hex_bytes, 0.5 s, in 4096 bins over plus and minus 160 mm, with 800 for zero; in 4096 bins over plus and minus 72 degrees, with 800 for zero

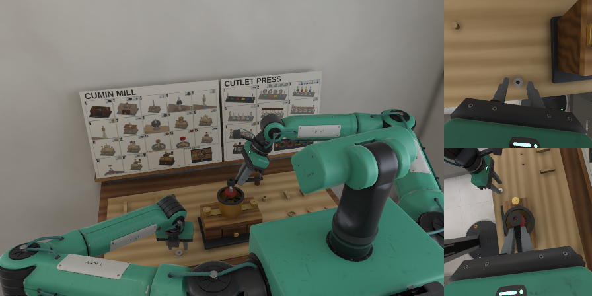R 62 705 884, -45 88 -11, -24 0 97, 13. L -142 882 759, 1 97 25, 100 0 -3, 40. Camera 932, 0 55 84, 100 0 0

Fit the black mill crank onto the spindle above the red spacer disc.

7BA7FB88F800800800FFF800800800800800800A39
